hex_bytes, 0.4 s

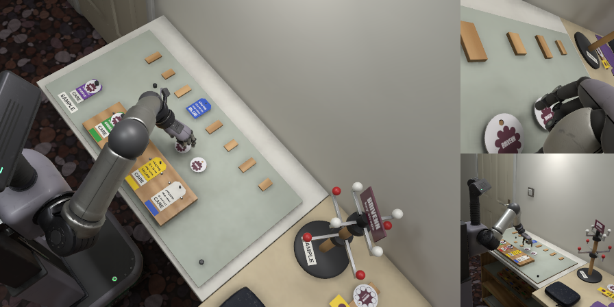R -15 1253 619, 2 100 -1, 91 -2 -41, 43, tips 12 1 104, 12 77 106, 5 36 62, -8 34 55. Base. Camera 1314, 10 90 42, 99 -11 0

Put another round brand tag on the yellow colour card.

804807952800800800788800800800800800800800800800800800800800800800
